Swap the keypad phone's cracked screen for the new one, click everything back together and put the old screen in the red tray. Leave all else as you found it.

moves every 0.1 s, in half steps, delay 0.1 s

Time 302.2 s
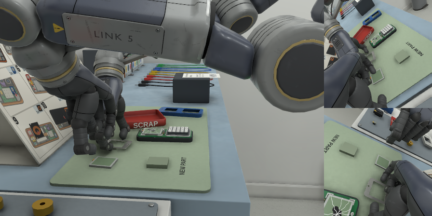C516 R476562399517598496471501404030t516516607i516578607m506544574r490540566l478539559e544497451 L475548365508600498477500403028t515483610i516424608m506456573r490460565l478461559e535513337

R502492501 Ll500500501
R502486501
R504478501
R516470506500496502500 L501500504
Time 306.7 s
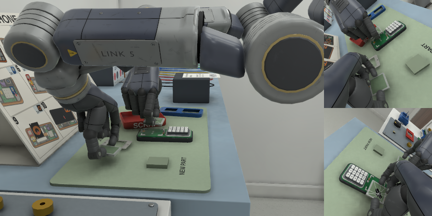C516 R494554416508600499483500401018t517523607i517569608m506544565r491541557l479541553e562506468 L475556382509600498478500402019t517477607i517431608m506456566r490459559l479459553e535512342

R514482587500522500500e542502537 L549488572499492496500
R513472585500522500500e539500531 L550494574499492496500
R515466583500520500500r500501499e536496528 L552500574499492496500m500499499r499499499l500499499
R514462581500520500500 L549504570500492498500
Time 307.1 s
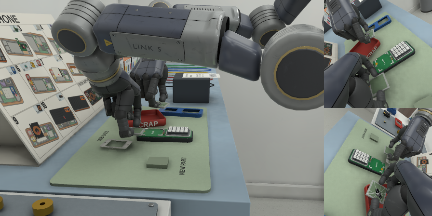C516 R497550435508600497467500406019t517523607i517569608m506545563r490542557l478542551e572507475 L486554398512599498484500401019t517477607i517431608m506456564r490459557l478459552e542515347

R514462579500520500500 L538506554501494498500
R514464579501520498500 L526506537501496498500m500499499r500499499
R512464581501520498500 L515506517
R512468581500522500500 L505502503
